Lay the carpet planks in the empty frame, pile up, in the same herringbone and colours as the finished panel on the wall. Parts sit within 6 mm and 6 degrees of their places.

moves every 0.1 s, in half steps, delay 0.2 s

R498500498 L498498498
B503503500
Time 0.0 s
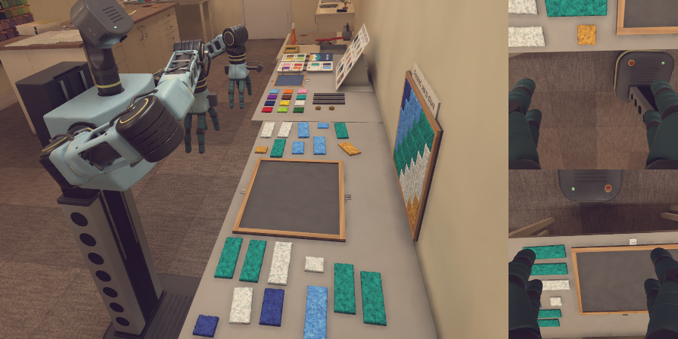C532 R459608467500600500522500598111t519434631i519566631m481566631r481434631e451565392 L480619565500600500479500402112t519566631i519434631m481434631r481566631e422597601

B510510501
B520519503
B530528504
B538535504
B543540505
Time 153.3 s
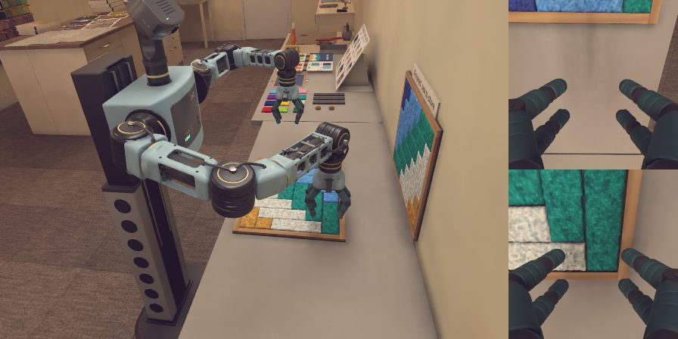C532 R540658444498600498598502482055t519464631i519536631m481536631r481464631e481604396 L523641562500600500402500518052t519534631i519466631m481466631r481534631e467594613

R449450412502500500500e437474430
R447448412502500500500
R450452418
R459460432502500500500
R473472452
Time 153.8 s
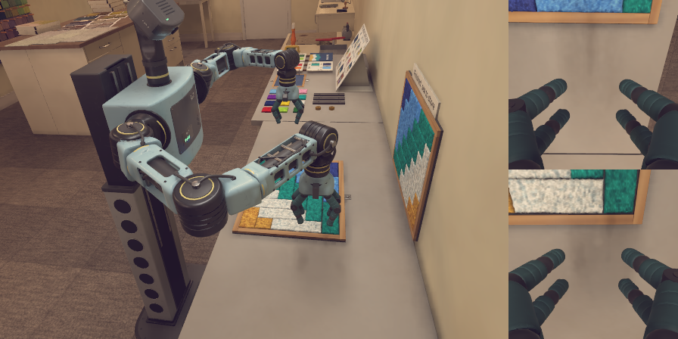C532 R529647424500600499598500482055t519464631i519536631m481536631r481464631e468599379 L523641562500600500402500518052t519534631i519466631m481466631r481534631e467594613

R485486474
hold
hold
R498498500
hold
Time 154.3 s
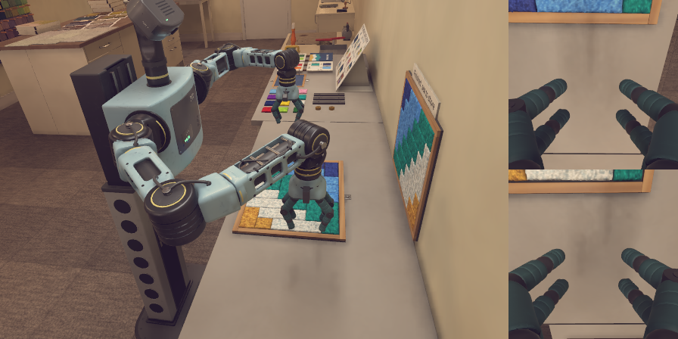C532 R523641414500600501598500482055t519464631i519536631m481536631r481464631e459597373 L523641562500600500402500518052t519534631i519466631m481466631r481534631e467594613

hold
hold
hold
hold
hold
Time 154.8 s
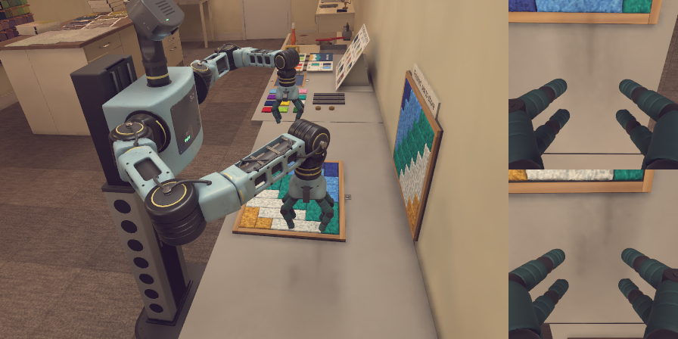C532 R523641414500600500598500482055t519464631i519536631m481536631r481464631e460597373 L523641562500600500402500518052t519534631i519466631m481466631r481534631e467594613

hold
hold
hold
hold
hold
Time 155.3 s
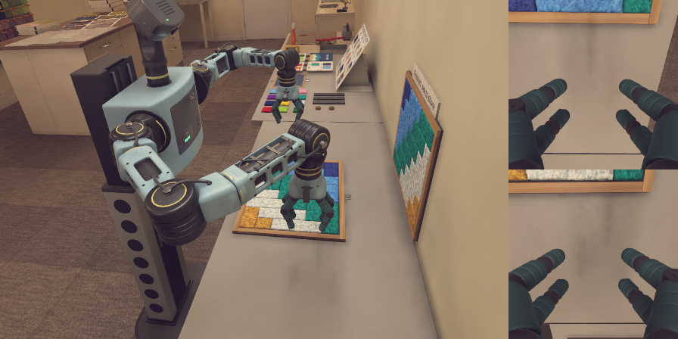C532 R523641414500600500598500482055t519464631i519536631m481536631r481464631e460597373 L523641562500600500402500518052t519534631i519466631m481466631r481534631e467594613

done
